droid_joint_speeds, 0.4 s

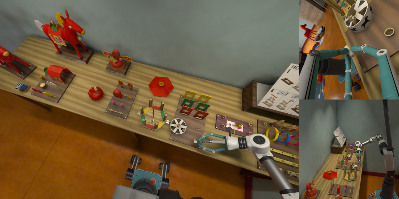R joints 62 93 -74 106 -33 72 -113, 409 -267 71, -11 84 -53, 15 -51 -85, 9, tips 0 -8 198, 12 4 199, -11 4 199. Torso joints 175. Base. Camera 244 3 935, 40 10 -91, 23 -97 -1

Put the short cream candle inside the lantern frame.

[0.29, -0.28, 0.30, 0.32, -0.63, 0.07, 0.50, 1.00, 0.000, -0.003, 0.002, 0.000, 0.000, 0.000, 0.000, 0.000, 0.000, 0.000, 0.000, 0.000, 0.000]
